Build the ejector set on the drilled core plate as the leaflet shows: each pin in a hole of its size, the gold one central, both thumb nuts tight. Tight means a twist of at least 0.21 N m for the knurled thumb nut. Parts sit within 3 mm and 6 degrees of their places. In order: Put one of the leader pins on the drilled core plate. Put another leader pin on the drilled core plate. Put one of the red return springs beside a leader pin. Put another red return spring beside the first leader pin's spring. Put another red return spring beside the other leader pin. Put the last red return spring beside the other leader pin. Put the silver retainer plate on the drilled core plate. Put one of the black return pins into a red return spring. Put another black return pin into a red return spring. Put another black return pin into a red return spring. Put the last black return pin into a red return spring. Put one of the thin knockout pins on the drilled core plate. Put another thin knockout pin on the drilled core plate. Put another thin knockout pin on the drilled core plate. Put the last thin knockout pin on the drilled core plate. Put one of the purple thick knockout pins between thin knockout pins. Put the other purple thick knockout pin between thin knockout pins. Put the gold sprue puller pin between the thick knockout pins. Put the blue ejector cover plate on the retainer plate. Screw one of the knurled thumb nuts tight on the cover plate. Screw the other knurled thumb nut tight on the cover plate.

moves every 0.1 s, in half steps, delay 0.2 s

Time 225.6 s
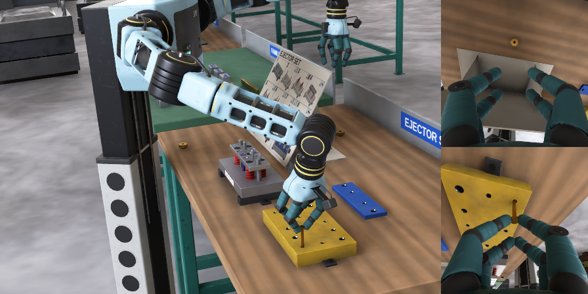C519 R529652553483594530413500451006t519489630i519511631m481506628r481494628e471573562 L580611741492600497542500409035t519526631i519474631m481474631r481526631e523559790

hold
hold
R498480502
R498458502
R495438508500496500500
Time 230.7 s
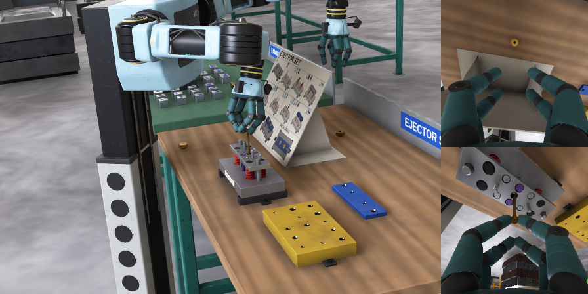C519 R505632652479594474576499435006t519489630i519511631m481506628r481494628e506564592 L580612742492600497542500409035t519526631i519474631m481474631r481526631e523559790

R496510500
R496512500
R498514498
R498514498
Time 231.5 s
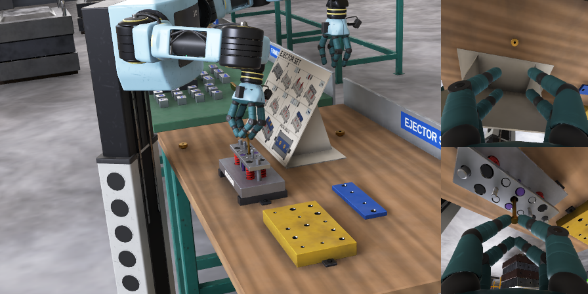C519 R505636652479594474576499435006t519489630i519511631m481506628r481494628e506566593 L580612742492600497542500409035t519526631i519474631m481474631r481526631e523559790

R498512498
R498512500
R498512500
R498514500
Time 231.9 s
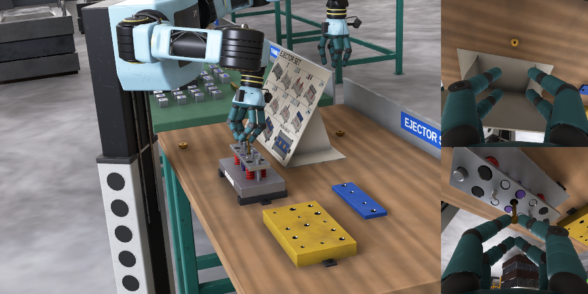C519 R505638652479594474576499435006t519489630i519511631m481506628r481494628e506567593 L580612742492600497542500409035t519526631i519474631m481474631r481526631e523559790

R498514498
R498514498
R496514498
R496510498
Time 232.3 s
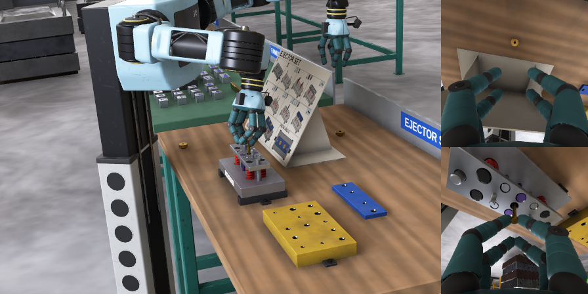C519 R505640652479594474576499435006t519489630i519511631m481506628r481494628e506568593 L580612742492600497542500409035t519526631i519474631m481474631r481526631e523559790

R496508498
R498506498
R498506498
R498508498
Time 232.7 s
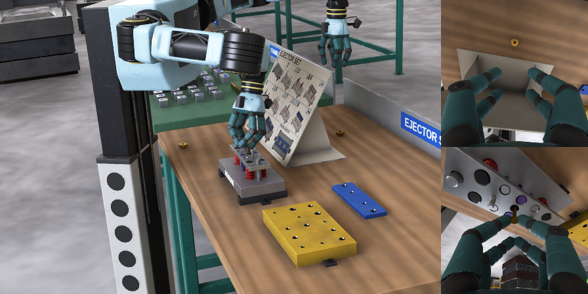C519 R505642652479594474576499435006t519489630i519511631m481506628r481494628e506569593 L580612742492600497542500409035t519526631i519474631m481474631r481526631e523559790

R498510498
R498512498
R498512498
hold
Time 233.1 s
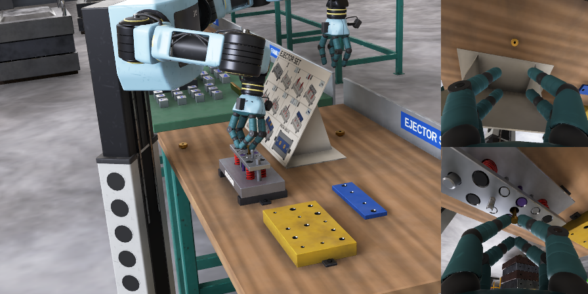C519 R505643652479594474576499435006t519489630i519511631m481506628r481494628e506570594 L580612742492600497542500409035t519526631i519474631m481474631r481526631e523559790

hold
hold
R498500500
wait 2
Rt500505499i500491497m500495498r500505498
Rt500501500i500501500m500501500r500501500
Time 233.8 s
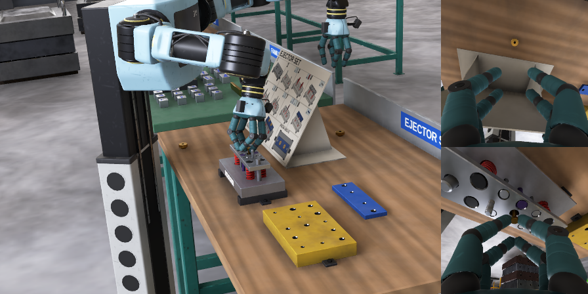C519 R505645652479594474576499435006t519489630i519511631m481506628r481494628e506571594 L580612742492600497542500409035t519526631i519474631m481474631r481526631e523559790

Rt500498500i500502500m500502500r500498500
Rt500497500i500503500m500503500r500496500
Rr500497500
Rt500498500
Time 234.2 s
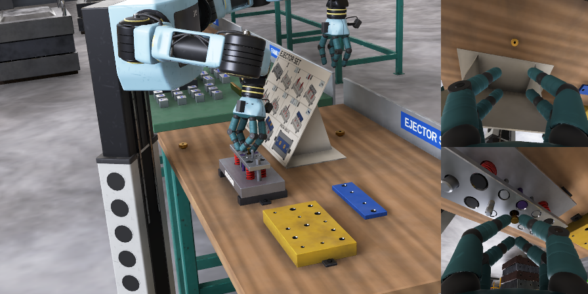C519 R505645652479594474576499435010t519487631i519514631m481508629r481493629e506571594 L580612742492600497542500409035t519526631i519474631m481474631r481526631e523559790

Ri500501500m500504501r500496501
Rt500499500i500501500m500505502r500495502
Rt500499500m500505502r500495502
Ri500501500m500504501r500496501
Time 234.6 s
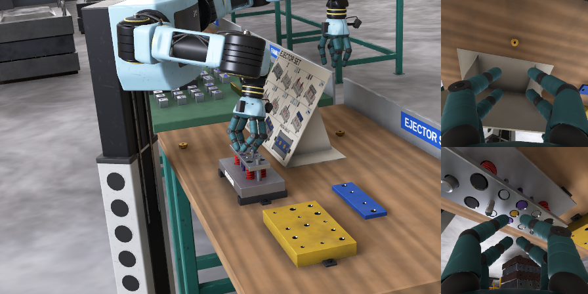C519 R505645652479594474576499435014t519485631i519515631m481512629r481488630e506571594 L580612742492600497542500409035t519526631i519474631m481474631r481526631e523559790

R498492498t500488500i500512500m500514501r500486501
R498476498500502500500t500477500i500523500m500525500r500475500
R509466489502512498500t500474500i500526500m500527500r500473500
R528464478502526498500
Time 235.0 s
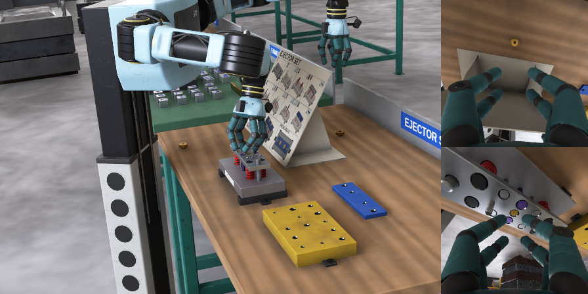C519 R505643652479594474576499435035t519474631i519525632m481525631r481475631e506570594 L580612742492600497542500409035t519526631i519474631m481474631r481526631e523559790

R553476462504544496500
R576490450506562494500
R590502443507576489500m500502500
R592512441507584487500
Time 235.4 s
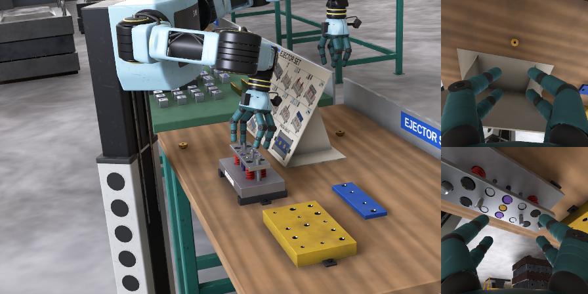C519 R512639647476595481561499421071t519456631i519543631m481543631r481457631e503568587 L580612742492600496542500409035t519526631i519474631m481474631r481526631e523559790

R588516443505588486500
R586520449503590484500
R585520453501590484500e485504483
R583522453499588484500
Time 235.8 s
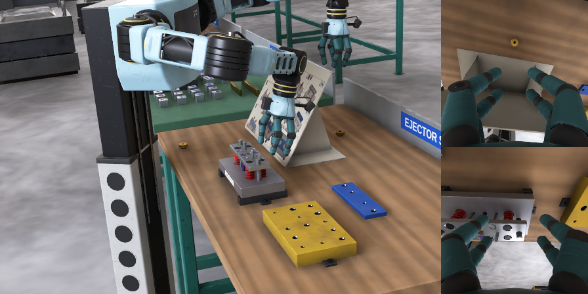C519 R528641639477597496516500401071t519456631i519544631m481544631r481456631e497569580 L580612741492600497542500409035t519526631i519474631m481474631r481526631e523559790

R583522453497588484500
R585522455495588484500
R587524455495590484500
R591524455493590485500
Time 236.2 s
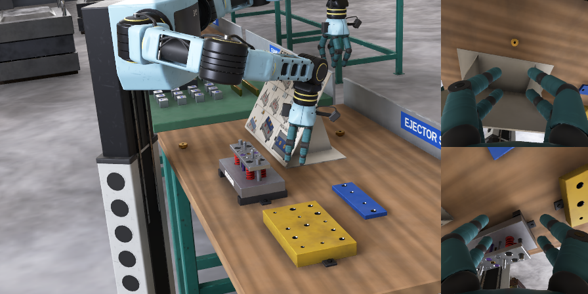C519 R544645631486599505461499408071t519456631i519544631m481544631r481456631e496570579 L580612742492600497542500409035t519526631i519474631m481474631r481526631e523559790

R595528455491590487500
R599534452489588489500
R600546450487586489500
R596558450487582489500
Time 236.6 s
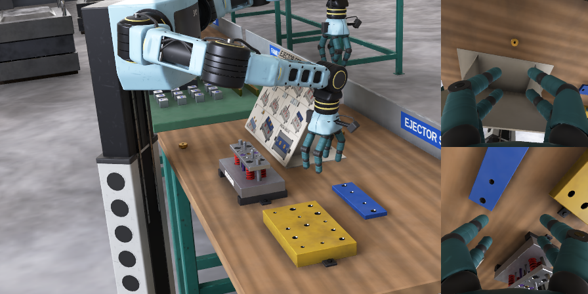C519 R560650623494600505421499438071t519456631i519544631m481544631r481456631e498573582 L580612741492600497542500409035t519526631i519474631m481474631r481526631e523559790

R579566460489568491500
R552564474491550493500
R527550486494530494500
R510530495
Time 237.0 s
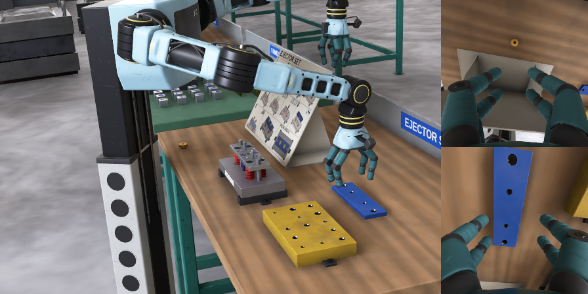C519 R572659617498600502405499469071t519456631i519544631m481544631r481456631e504578592 L580612742492600497542500409035t519526631i519474631m481474631r481526631e523559790

hold
hold
hold
hold
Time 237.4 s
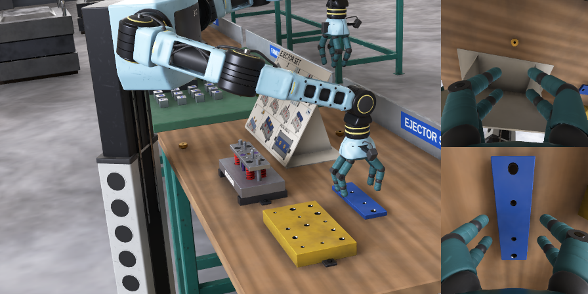C519 R573663616500600500403500475071t519456631i519544631m481544631r481456631e505581595 L580612742492600497542500409035t519526631i519474631m481474631r481526631e523559790

R498506500
R500516500
R500526500
R500534500
R498532500
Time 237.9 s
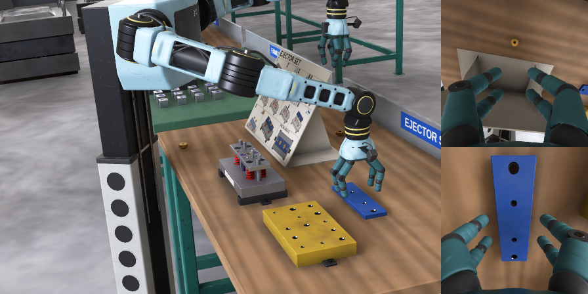C519 R574665616500600500403500475071t519456631i519544631m481544631r481456631e505582596 L580612742492600497542500409035t519526631i519474631m481474631r481526631e523559790

R496528500
hold
hold
R496502498
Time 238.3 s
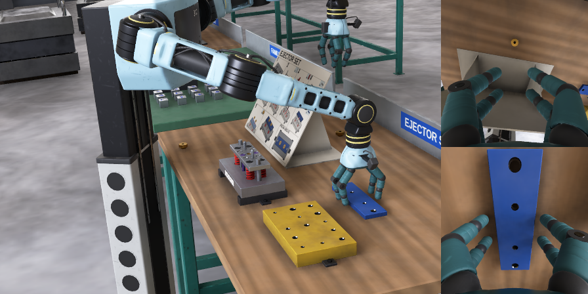C519 R574670616500600500403500475071t519456631i519544631m481544631r481456631e505585599 L580612742492600497542500409035t519526631i519474631m481474631r481526631e523559790

Rt500505500i500495500m500495500r500505500
hold
Rt500505500m500495500r500505500
Rt500505500i500495500m500495500r500505500
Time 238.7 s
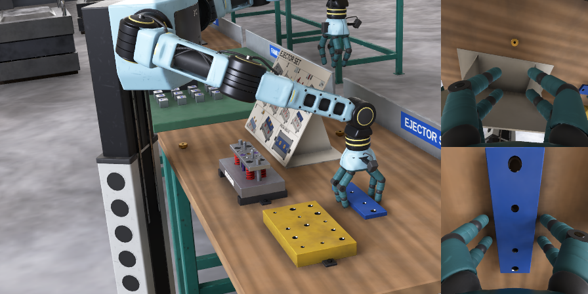C519 R574671616500600500403500475068t519458631i519542631m481542631r481458631e505585599 L580612742492600497542500409035t519526631i519474631m481474631r481526631e523559790

Rt500505500i500495500m500495500r500505500
Ri500495500
Rt500508499i500487499m500487499r500513499
Rt500511498i500482497m500482497r500518497
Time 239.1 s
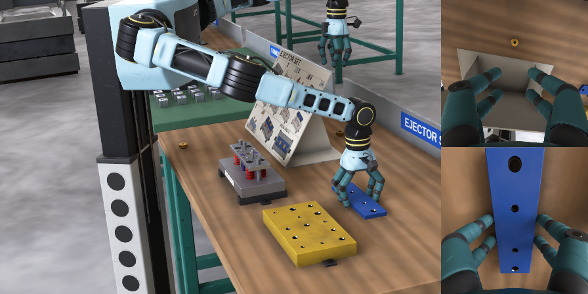C519 R574671616500600500403500475058t519464631i519538631m481537631r481464631e505585599 L580612742492600496542500409035t519526631i519474631m481474631r481526631e523559790

Rt500513498i500479496m500479496r500521496
Rt500520495i500469491m500468490r500532490
Rt500523494i500465489m500464488r500535488
Rm500464488r500535488
Ri500465488
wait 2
R492478503
R483454507
R456428526
